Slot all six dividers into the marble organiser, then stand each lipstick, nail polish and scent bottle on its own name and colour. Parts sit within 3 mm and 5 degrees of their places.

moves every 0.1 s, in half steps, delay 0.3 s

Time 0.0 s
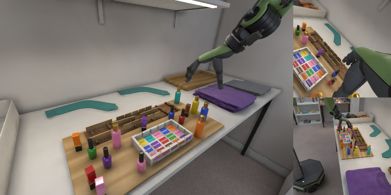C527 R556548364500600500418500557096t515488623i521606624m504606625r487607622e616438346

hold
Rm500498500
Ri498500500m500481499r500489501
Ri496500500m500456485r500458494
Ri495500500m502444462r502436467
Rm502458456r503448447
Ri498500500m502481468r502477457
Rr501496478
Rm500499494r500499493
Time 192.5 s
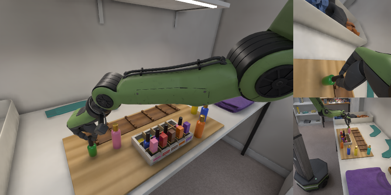C527 R458583331503596527401500512002t515534624i516557625m507544570r490541562e551518303

R559432560509516507500
R579448553512510512500
R594466548512504512500m500500497r500501498
R601480544511500510500
R604494538510494508500
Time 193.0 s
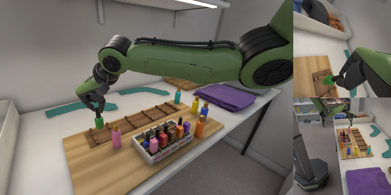C527 R465565344505595530404496527002t515534624i516558626m507544566r490541558e559516312

R606504532507486508500m500501498r500501499
R606512525503478505500
R606518520498472501500
R604526517492478495500
R602532514488490488500
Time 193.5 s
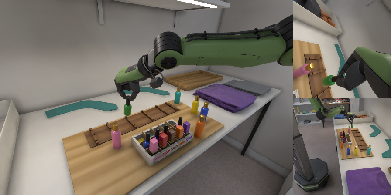C527 R493560355494592538404484522002t515534624i516558626m507545563r490543556e594502334

R599540506488502484500
R595542494488506484500
R578538486493492488500
R560530483496476493500
R544522483498472497500
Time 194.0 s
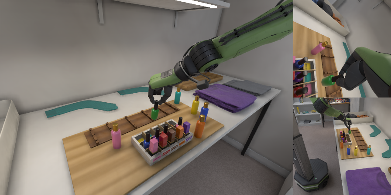C527 R518569358496595530401493512003t515534624i516558626m507545562r490543556e607483344

R532516483499476498500
R517510490502486499500
R507502496500494500500
hold
R500498500
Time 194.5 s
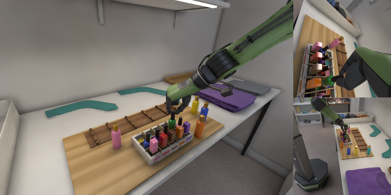C527 R531575354496596527400497494003t515534624i516558626m507545562r490543556e612480344

R499500498500502500500
R499504498502506499500
R498508497500512500500
R499514498498516501500
R498520501498518501500
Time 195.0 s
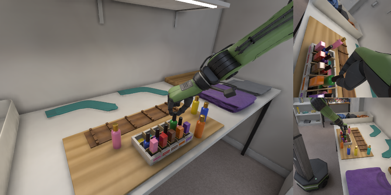C527 R531576354496596527400497494003t515534624i516558626m507545562r490543556e612480343

R499526503498518501500
R498530501500514500500
R500532500500512500500
R499528498500508500500
R499518498
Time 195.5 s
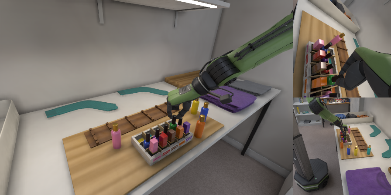C527 R531581354499597526400497508003t515534624i516558626m507545562r490543556e613489337

R499506498500502500500
hold
hold
hold
hold
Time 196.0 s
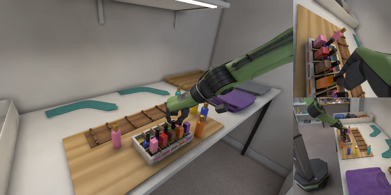C527 R531585354501597526401497513003t515534624i516558626m507545562r490543556e612493333

Rt501507498i501493498
Rt499500500i500499500
Rt500498500i500501500
Rt500497500i500503500
Rt501497500i500504500
Rt500495500i499507500m500500502r500499502
R500500500t500497500m500497504r500499505
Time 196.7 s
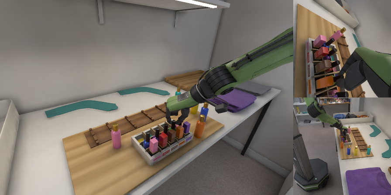C527 R531585354501597526401497513006t515531624i516559626m507545562r490543556e612493333

Rm500500506r500499505
Ri500501499m500498506r500499505
Rm499500507r500499505
R498490501500498500500r500499505
R498474501500492500500m500501504
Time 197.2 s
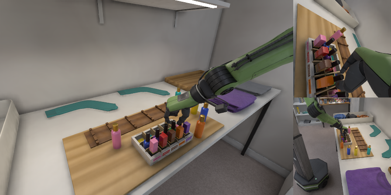C527 R531585354501597526401497513012t515528624i515566626m507544568r490542561e612493333

R495466499500498500500r500499502
R484472496496512500500
R462478490495526503500
R435480485494534506500
R419480481495536508500
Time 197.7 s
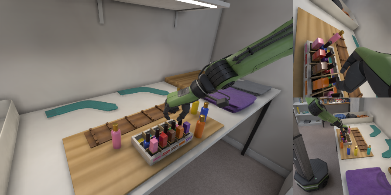C527 R530581354501597526401497512013t515528624i515566625m507543574r490540566e612489337

R417484482494536506500
R417488482491536505500
R413490483490536506500
R408490483487534506500
R404490483484532505500
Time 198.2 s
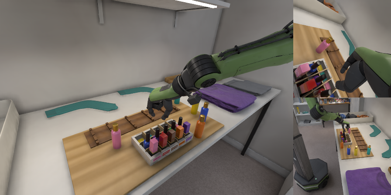C527 R513576350503598520409494541013t515528624i515566625m507544574r490540566e605500331

R402494480484528505500
R404498481483522503500
R418502484486516504500
R436504487490506503500
R460504491
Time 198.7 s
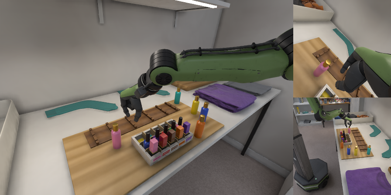C527 R489574344502600506424498565013t515528624i515566625m507544574r490540566e583514319

hold
R498500501
hold
hold
R500500500
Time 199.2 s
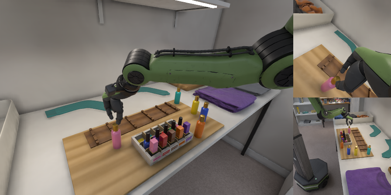C527 R477575342501600500427501569013t515528624i515566625m507544574r490540566e568517313

R500502500t500497500i500503500
R500508500
R500516500501498502500
R500522500501496502500
R500524500500496500500
R499524498500496500500
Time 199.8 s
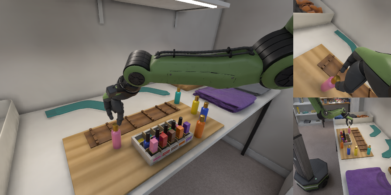C527 R477576342500600500427500569016t515525624i515569625m507544574r490540566e568517313

R499522498
R500514500
R500504500
hold
hold
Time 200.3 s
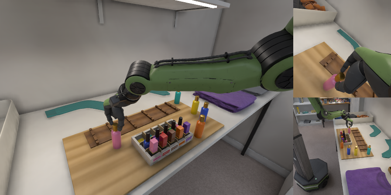C527 R477582342500600500425500566017t515525624i515569625m507544574r490540566e567518312

Rt501506500i500496500
hold
hold
Rt500504500i500496500
Rt500504500i500496500
Ri500496500
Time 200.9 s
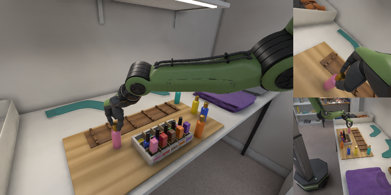C527 R477582342500600500425500566011t515529624i515566625m507544574r490540566e567518312

Rt500502499i500498499
Rt500508498i501492498m500500498r500500498
Rt501514495i502487495m500500497r500500497
Rt501516495i502485495m500500497
R498492497t501516495i502485495m500500497r500500497
R497478490500498500500m500500497r500500497
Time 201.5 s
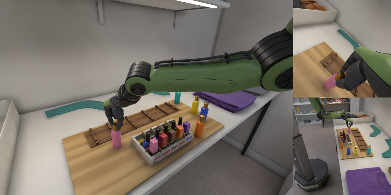C527 R477582342500600500425500566007t515532624i515563625m507544574r490540566e567518312

R492464472503492501500m500500497
R486456445503482501500m500500497r500500497
R479456422503474501500
R475458408500472500500t502515495m500500497r500501497
R474462403500472500500
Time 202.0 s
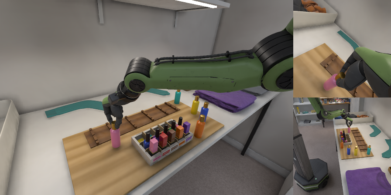C527 R476578338500600501423499563005t515533624i515563625m507544568r490540561e568519311

R474464406499472503500m500500497r500501498
R477474418499476503500
R481484434498482501500
R489492458498488501500m499501498r500501499
R495496480
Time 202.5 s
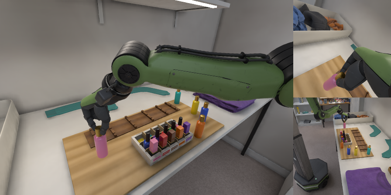C527 R470567316498600502410498543005t515533624i515563625m507544564r490541557e567522299

hold
hold
B500500499
B500500492
R499500498 B500500479
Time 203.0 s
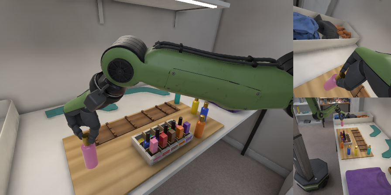C527 R468566309498600501407497536006t515533624i515563625m506545562r490542556e566523295

R500500500 B500500463
B500500448
R504498502 B500500437
B500500429
R503500501 B500500425
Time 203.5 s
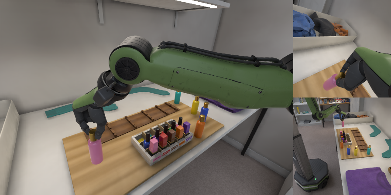C527 R473566317498600501410498543006t515533624i515563625m506545562r490542556e571523297

B500500424
B500500426
B500500431
R500498500 B500500440
B500500453
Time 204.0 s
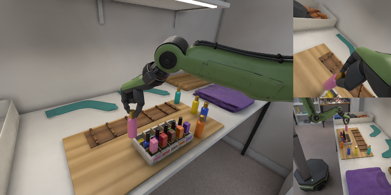C527 R499566344498600501423497564006t515533624i515563625m506545562r490542556e589523299

R497498499 B500500467
B500500483
R497500499
R497500499
hold
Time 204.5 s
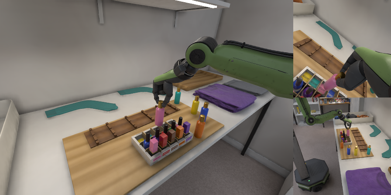C527 R519566358498600502436497577006t515533624i515563625m506545562r490542556e598523298

hold
hold
R492508495499498498500
R485520490498494497500
R488530491
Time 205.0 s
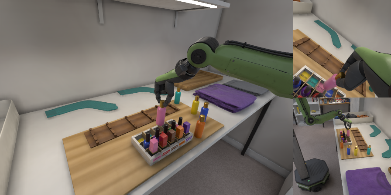C527 R519566358498600502436497577006t515533624i515563625m506545562r490542556e598523298

R493532497499498498500
R499534498
R500536500500498500500
R502536499
R499532498
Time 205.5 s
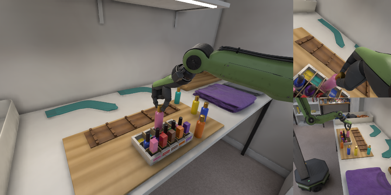C527 R517572356500600500434500575006t515533624i515563625m506545562r490542556e595523297

R499520498
hold
R502500499500500500500
hold
Rt502512497i502489497r500501500
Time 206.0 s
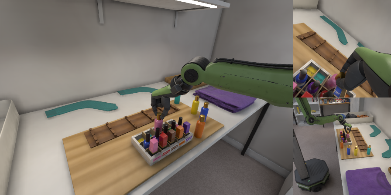C527 R517580356499600500433500574006t515533624i515563625m506545562r490542556e594523297

Rt501504499i501496499
Rt500499500i500501500r500499500
R500502500t500498500i500502500r500499500
Rt500497500i500503500
Rt500496500i500504500
Rt500494500i500505500m500499505r500499504
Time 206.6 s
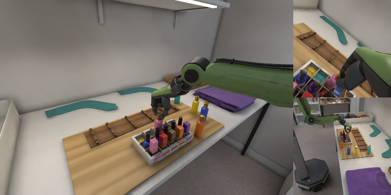C527 R517580356499600500433500574008t515532624i515564625m506545562r490542556e594523297

Ri500502500m500498507r500498506
Rm500499509r500499508
Rt500498500m500500506
R500496500m500500505r500500504
R500482500m500500502
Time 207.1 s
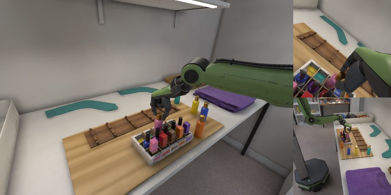C527 R517580356500600500433500574016t515526624i515569625m506543568r490540561e594523297

R501466502500502500500i499500500m500500502
R507446508502504499500
R518436517501508497500
R541444536503514498500
R562462556505520497500
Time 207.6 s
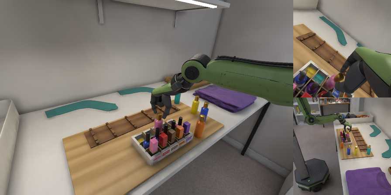C527 R517575357500600500434500575017t515524624i515569625m506543573r490540566e595523298

R577484570506526494500
R580498575503528493500
R580512575503530493500
R579518574503530493500
R579520574502530492500
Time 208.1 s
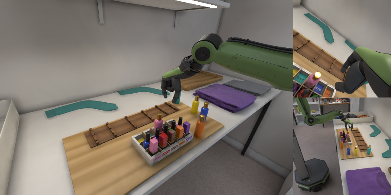C527 R531565369503600503447499585017t515524624i515569625m506543574r490540566e606520308

R579520574500532493500
R579522576501532495500
R579524576501532495500
R576522571501530495500
R572516566502528496500
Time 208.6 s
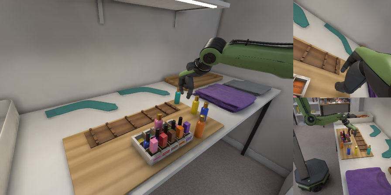C527 R549569385509600503469500595017t515524624i515570625m506543574r490540566e612515316

R560510553502524496500
R543504540501518497500
R524500521
hold
R502498499500500500500
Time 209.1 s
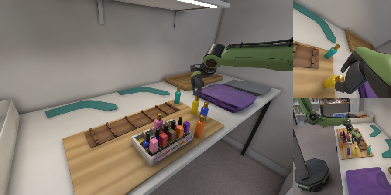C527 R568575403513599500496500600017t515524624i515570625m506543574r490540566e613509326

hold
R500500500
R500508500500494500500
R499516498502490499500
R499522498500492500500
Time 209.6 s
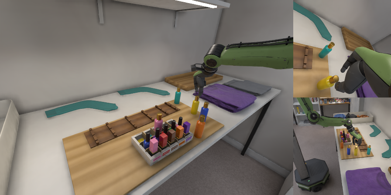C527 R571575405514599500498500600017t515524624i515570625m506543574r490540566e613509326

R499522498498496501500
R500524500498494501500
R500524500500492500500
R500516500
hold
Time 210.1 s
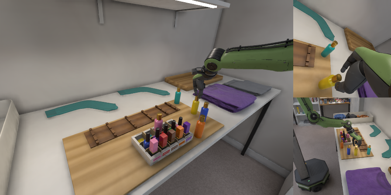C527 R570579405514599501493500600017t515524624i515570625m506543574r490540566e612510326

hold
hold
Rt500505500i500496500
hold
Ri500495500
Rt500504500i500495500
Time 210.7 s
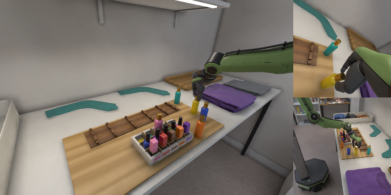C527 R570582405514599501490500599016t515525624i515569625m506543574r490540566e611510325

Rt500504500i500495500
Ri501495500
Rt500500499i500499500
Rt500506498i501493498m500500499r500500499
Rt501513496i502488496m500500497r500500497
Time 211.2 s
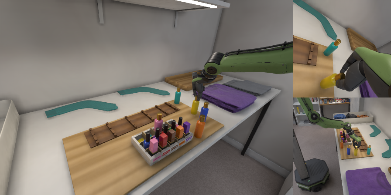C527 R570582405514599501490500599008t515531625i515563626m506543574r490540566e611510325

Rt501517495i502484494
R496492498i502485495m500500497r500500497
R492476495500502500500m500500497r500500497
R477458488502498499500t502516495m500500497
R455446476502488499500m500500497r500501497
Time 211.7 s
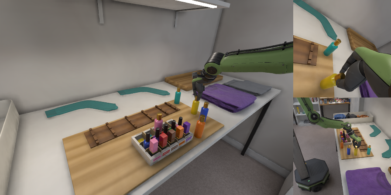C527 R570582405514599501490500599006t515532624i515561625m506543571r490540563e611510325

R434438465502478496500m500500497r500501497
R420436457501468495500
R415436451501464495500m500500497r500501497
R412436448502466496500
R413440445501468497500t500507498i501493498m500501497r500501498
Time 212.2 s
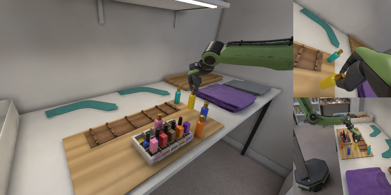C527 R561570400515599504480499598006t515532624i515561625m506544567r490541559e613511324

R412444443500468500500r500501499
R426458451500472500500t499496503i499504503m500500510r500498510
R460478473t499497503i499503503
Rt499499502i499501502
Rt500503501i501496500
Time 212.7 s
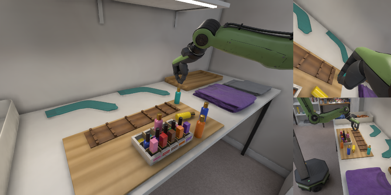C527 R537554386515598511450498586000t516541622i517553624m506544565r490542557e604515319

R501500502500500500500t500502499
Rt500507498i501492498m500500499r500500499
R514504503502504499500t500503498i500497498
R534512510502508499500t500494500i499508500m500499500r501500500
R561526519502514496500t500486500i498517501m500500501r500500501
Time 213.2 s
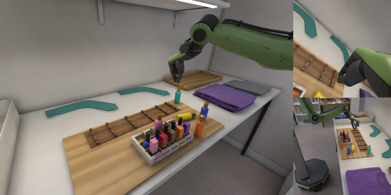C527 R536553385515598511448499585000t515540624i517553626m506544574r490540566e603515318

R581542526502516496500t500485500i498516500
R593556530502516496500
R593562530502516496500t500495500i500504499
R579552527502512496500i500502500
R561538519501510497500
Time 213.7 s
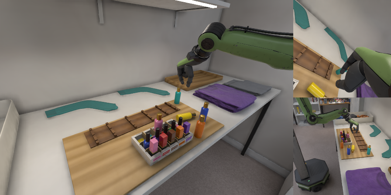C527 R549559389519598511457498590013t515528624i515566626m506544574r490540566e610514320

R535522512501506497500
R515508505
hold
hold
hold
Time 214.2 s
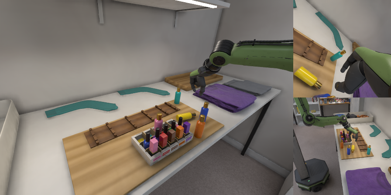C527 R565570394522597510465498594017t515524624i515569625m506544574r490540566e620511320

hold
R500502500
R500510500e500510500
R499526498e500526500
R499542498e500542500
R498554501e497548499
R498558501e496550498
